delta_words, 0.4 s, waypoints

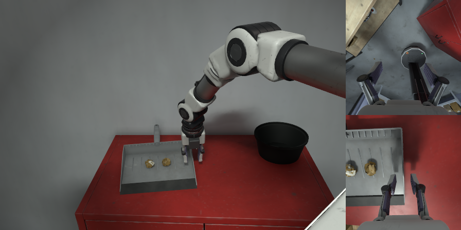R 34 582 839, -1 97 25, 100 0 6, 36. L -353 295 322, 0 100 0, 77 0 64, 96. Camera 627, -3 45 89, 100 6 0

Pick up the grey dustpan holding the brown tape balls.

R down 16 away 5 tipaway 0 L right 0 tipaway 0
